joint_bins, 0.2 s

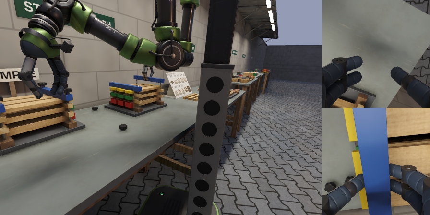R joints 20 -4 112 -39 -102 -104, 390 -403 206, 1 2 -100, 29 96 3, 24, tips 0 -20 145, 12 21 147, -12 21 146. L joints 40 -11 128 -32 -91 -133, 296 477 259, 0 0 -100, -9 100 0, 37, tips 0 28 145, 12 -26 146, -12 -27 147. Torso joints 816. Base. Camera -139 798 354, 31 -91 -28, -94 -34 4

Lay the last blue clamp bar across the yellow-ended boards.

128 127 123 129 132 131 18 128 128 128 128 128 128 128 128 128 128 128 128 128 128 128 76 128 128 128 128 128 128 128 128 128 128 128 128 128
